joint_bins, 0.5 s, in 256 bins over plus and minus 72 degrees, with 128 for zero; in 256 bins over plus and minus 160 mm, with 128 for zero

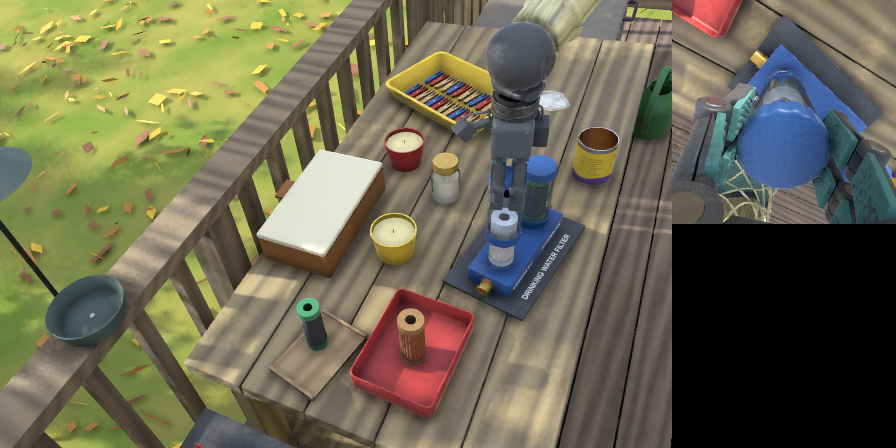R joints 155 50 28 114 -58 -74 -121, 636 -352 230, 0 -1 -100, -37 -93 0, 55. Torso joints 406. Base. Camera 908 304 889, 0 -70 -71, -98 14 -14

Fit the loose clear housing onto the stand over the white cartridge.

121 129 125 132 121 137 132 104 129 128 128 128
